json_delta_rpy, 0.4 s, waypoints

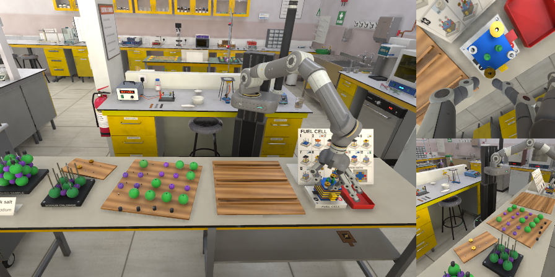R 588 477 126, 0 0 -100, 28 96 0, 27, tips 0 -26 176, 30 125 157, 0 24 178, -30 124 158. Base. Camera 1502 279 775, -81 -32 -49, -38 92 3

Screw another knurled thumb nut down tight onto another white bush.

{"arm": {"position": {"x": -14.3, "y": 24.4, "z": -2.0}, "rotation": {"roll": -0.2, "pitch": -0.1, "yaw": 0.1}, "grip": 0.17, "thumb": {"thumb_x": 0.0, "thumb_y": 0.1, "thumb_z": -0.1}, "middle": {"middle_x": 0.0, "middle_y": -1.0, "middle_z": 0.0}, "ring": {"ring_x": 0.0, "ring_y": 0.1, "ring_z": -1.1}}, "base": {"forward": 0.1, "left": 0.0, "turn_left": -0.1}}
